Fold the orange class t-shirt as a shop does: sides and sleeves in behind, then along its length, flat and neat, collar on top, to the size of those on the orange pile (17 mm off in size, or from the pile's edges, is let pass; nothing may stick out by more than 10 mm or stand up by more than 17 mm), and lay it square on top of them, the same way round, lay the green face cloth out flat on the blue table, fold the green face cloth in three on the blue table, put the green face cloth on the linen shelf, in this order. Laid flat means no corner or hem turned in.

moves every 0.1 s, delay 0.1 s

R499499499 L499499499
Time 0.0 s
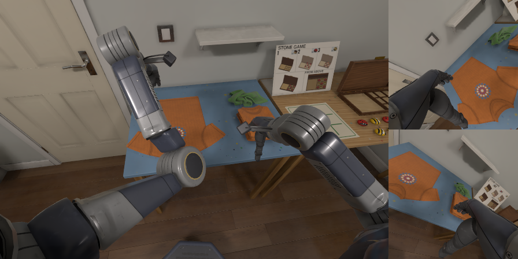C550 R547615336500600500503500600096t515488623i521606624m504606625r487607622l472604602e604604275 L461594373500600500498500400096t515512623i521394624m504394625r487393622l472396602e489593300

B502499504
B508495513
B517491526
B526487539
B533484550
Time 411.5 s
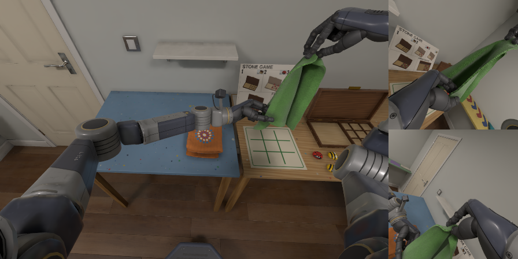C550 R570551359466587536440450563000t506538625i523544624m508554628r490543556l478542551e595590298 L561603353589509456456500410002t515463625i524446626m506446626r490460566l479461559e436588317

Lt500492499i500507498m500507499
Lt500493498i499505498m500504498
Lt501485495i497508497m499507495r500499498l500500499
Lt502479492i496510496m498510494r500500497l501500497
Lt502477492i496512496m498512494
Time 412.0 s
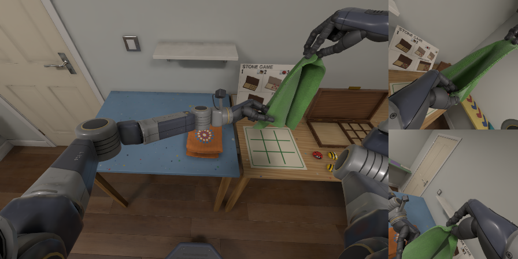C550 R570551359466587536440450563000t506538625i523544624m508554628r490543556l478542551e595590298 L561603353589509456456500410000t515463626i525449626m507448627r490460565l478461559e436588317

Lr500500497
Lr500500497l501500498
Lt503477491l500500498
Ri499498499 Lr500500497l500500498
Lr500500497l500500498
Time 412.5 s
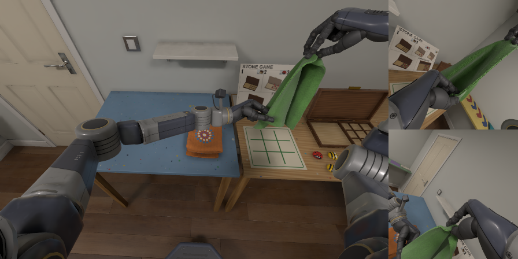C550 R570551359466587536440450563000t506538625i523544624m508554628r490543556l478542551e595590298 L561603353589509456456500410000t514463626i525451625m504449627r491460561l479461555e436588317

Ll500499498
Lr500499497l500499498
Ll500499498
hold
Lr499499499l500499499
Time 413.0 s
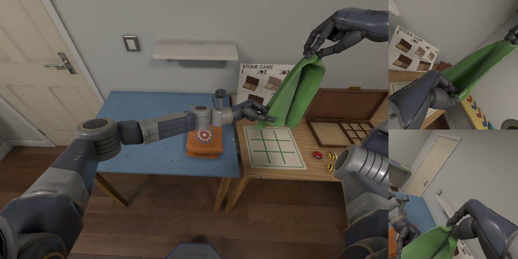C550 R570551359466587536440450563000t506538625i523544624m508554628r490543556l478542551e595590298 L561603353589509456456500410000t514463626i525451625m504449626r491459557l479459552e436588317

hold
Lr499498499
hold
hold
hold
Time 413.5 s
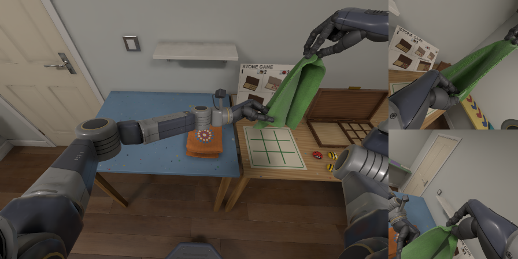C550 R570551359466587536440450563000t506538625i523544624m508554628r490543556l478542551e595590298 L561603353589509456456500410000t514463626i525451625m504449626r490457556l478459551e436588317

hold
hold
hold
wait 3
Le502496502
Rt509513497 Le503490504
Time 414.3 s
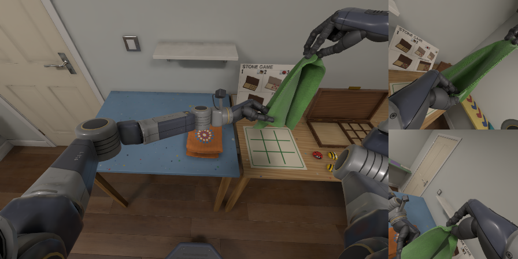C550 R570551359466587536440450563000t506538625i523544624m508554628r490543556l478542551e595590298 L561603353589509456456500410000t514463626i525451625m504449626r490457556l478459551e436587317

Le504485506
Le504484506
Ri499499500m498489495r500500501 Le505483506
Le505484505
Le506481505
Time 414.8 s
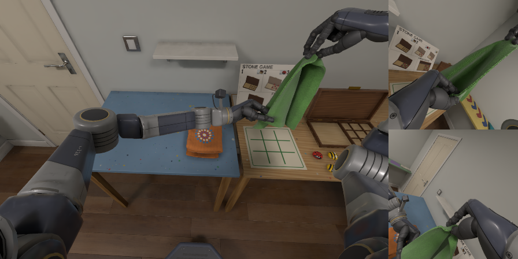C550 R570551359466587536440450563000t507538625i523545624m508554629r490543556l478542551e595590298 L561603353589509456456500410000t514463626i525451625m504449626r490457556l478459551e437579320

Le508480505
Le508481504
Le511480504
L498500499e510483503
R496500499500499500500 L493500499501496500500e495498500
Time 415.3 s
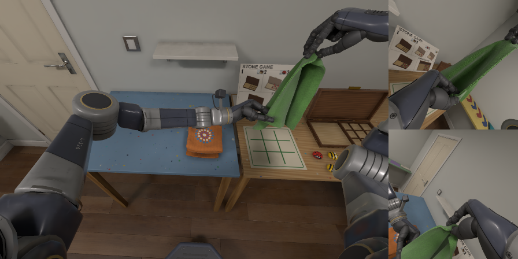C550 R570551359466587536440450563000t507538625i523546624m508554629r490543557l478542551e595590298 L561603353589509456455500410000t514463626i525451625m504449626r490457556l478459551e441568322

R494501500500498499500 L487500499501492501500e478515496
R491502500500497499500t509512497 L480499500501489501500e468530491
R489503500499497499500 L476499500502487502500e464547483
R488504501499497499500 L475499499503487502500e468565471
R489504501499497499500 L475498499504487502500e481577459
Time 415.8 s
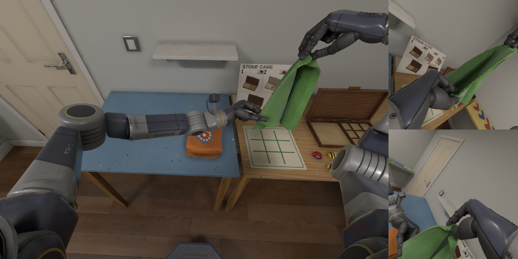C550 R567553360465587534437451561000t507538625i523546624m508554629r490543557l478542551e593590299 L553603354595512473473501404000t513463625i525451625m504449627r490457556l478459551e424590314

R489505501499497499500 L475498501504488503500e494573452
R489505501499497499500 L474499502504489503500e502557455
R489505501r500499500 L473500502504490503500e502537464
R488505501500498499500 L473499503504491503500e499523472
R487505502499498499500 L472498503504492504500
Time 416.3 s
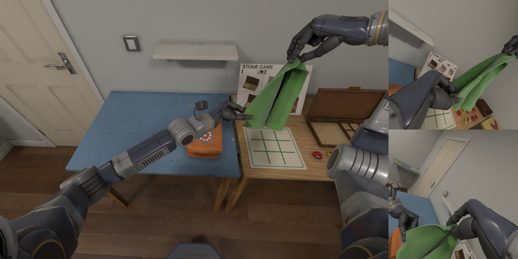C550 R561556361465588531433453558000t507538625i523546624m508554629r490543557l478542551e590592300 L538603357598519495494507400000t513463625i525451625m504449627r490457556l478459551e423618291

R487505502499499499500 L472497503505493506500
R488505501 L471495503505494508500
R487505501499499499500 L470493502505495509500
R487505501 L470491502506495511500
R487505502499500499500 L471490503506496512500e482490503
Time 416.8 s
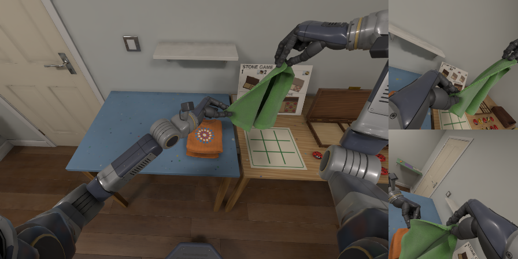C550 R554560363466590528431456557000t507538625i523546624m508554629r490542557l478542551e588594301 L523601360594533509504517401000t513463625i525451625m504449627r490457556l478459551e418621284

R487505502499500498500 L471489504506497512500e479486506
R486505502 L472489504506497512500e480485506
R487505501500499499500 L474489503506498511500e480484505
R488505501499499499500 L475488503506498511500e480482505
R487505501499499499500 L475488503506499511500e480481505
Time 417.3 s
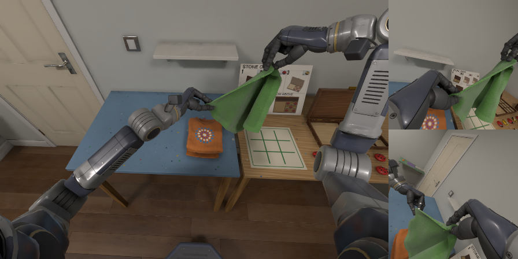C550 R548563364468591526429458557000t507538625i523546624m509554629r490542557l478542551e585595302 L507596362584551520505529404000t513463625i525451625m504449627r490457556l478459551e407613286

R487506501t509513496m497488494 L476487503506499511500e480480505
R488506502499499498500t508513497 L476486503506499511500
R488506502t509514496i499496498 L477485503506499511500
R487505502t509516496i498495498m498487494r500501499 L478485503506499511500
R487506501499500499500t509518495m498486493 L479484503505499512500
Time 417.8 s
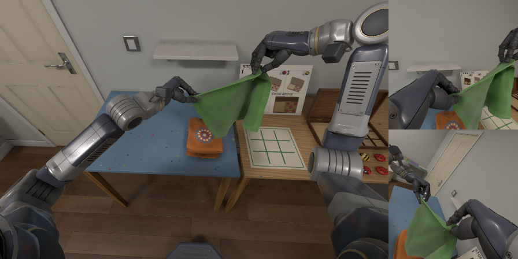C550 R541567366469592524428461557000t507538625i524546624m507554628r490542557l478542551e582597303 L494590365571565528500540408000t513462625i525451625m504449627r490457556l478459551e397601288

R487506501499499498500t509520494i497494498m498485493 L480483503505498512500
R487506502t510521493i497493497m498484492 L481483503505498511500
R487506502499499499500t510522493i497492497 L482483504505498511500e488474505
R487506502499499499500 L483482504504497511500
R487506502499500498500 L484483503504497511500
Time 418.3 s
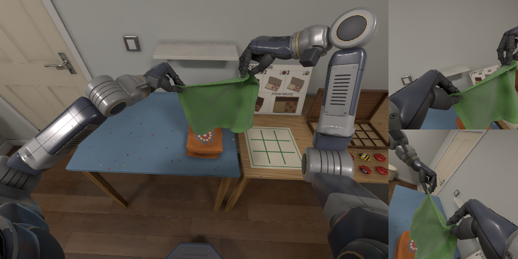C550 R533571367471593522426464556000t508538625i523546624m509554629r490543556l478542551e579597304 L483581368554576537493547412000t513462625i525451625m504449627r490457556l478459551e391587291

R489506501t509522492 L487484502504497510500
R491504500500499499500 L490486502503498508500
R494503500 L493490501502499505500
L496495500501499502500
hold
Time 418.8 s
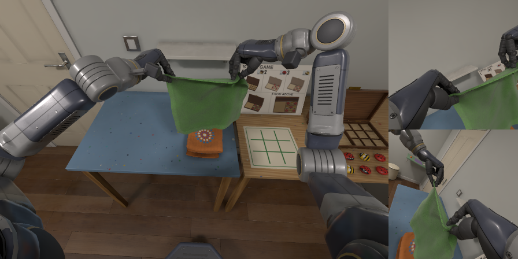C550 R528574368472594521425465556000t508537625i523546624m509554628r490543556l478542551e577598305 L477574370540581543490550414000t514462625i525451625m504449627r490457556l478459551e389580293

hold
hold
L500499499500500500500
hold
hold
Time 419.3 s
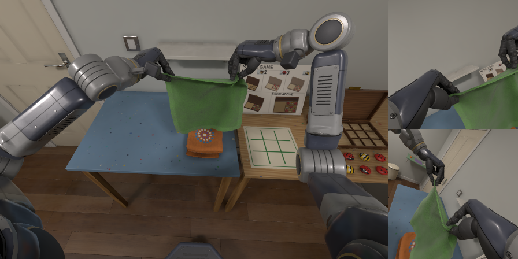C550 R528574368472594521425465556000t508537625i523546624m509554628r490543556l478542551e577598305 L476574370540581543490550414000t514462625i525451625m504449627r490457556l478459551e389579293

hold
B500501500
B502506500
B504514500
B507523500
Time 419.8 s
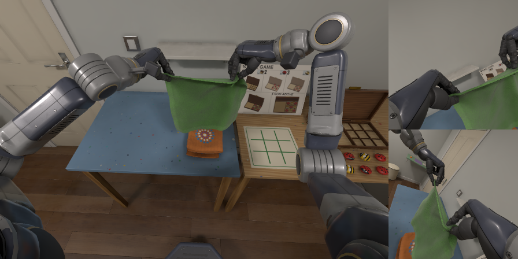C550 R527573368472594521425465556000t508537625i523546624m509554628r490543556l478542551e574598306 L476574370539581543490550414000t514462625i525451625m504449627r490457556l478459551e387579294

B510531500
B513538499
B514545499
B516551499
B518555500
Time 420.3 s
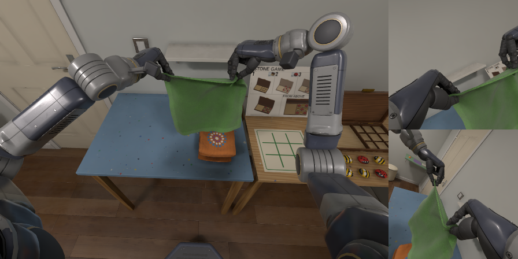C550 R527574369472594521425465556000t508537625i523546624m509554628r490543556l478542551e573598306 L476574370540581543490550414000t514462625i525451625m504449627r490457556l478459551e385579294

B519559500
B519562499
B520564499
B521564499
B520563499
